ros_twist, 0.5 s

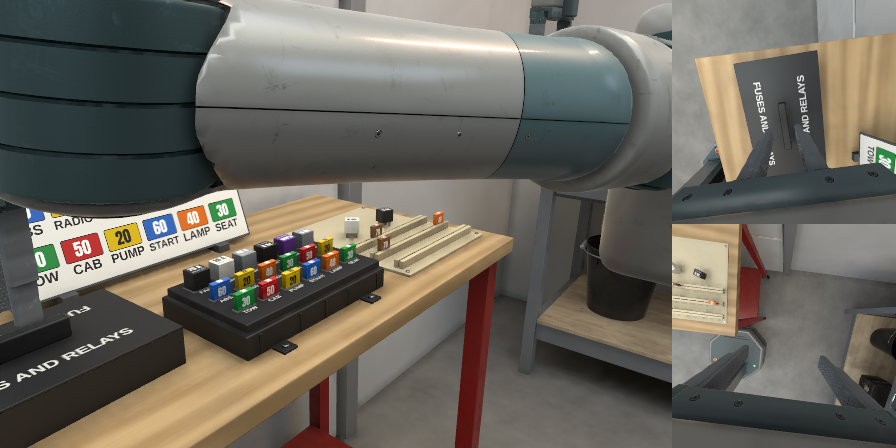R 412 -439 1156, 0 0 -100, 0 -100 0, 128. L 535 601 964, -1 -1 -100, 100 6 -1, 40. Base. Camera -34 766 1212, 62 -72 -31, -76 -65 1

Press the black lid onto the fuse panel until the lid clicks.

right_twist: {linear: {x: 0.000, y: 0.000, z: 0.000}, angular: {x: 0.00, y: 0.00, z: 0.00}}
right_gripper: {position: 0.128}
left_twist: {linear: {x: 0.001, y: -0.002, z: -0.001}, angular: {x: 0.00, y: 0.00, z: 0.00}}
left_gripper: {position: 0.040}
cmd_vel: {linear: {x: 0.000, y: 0.000}, angular: {z: 0.000}}
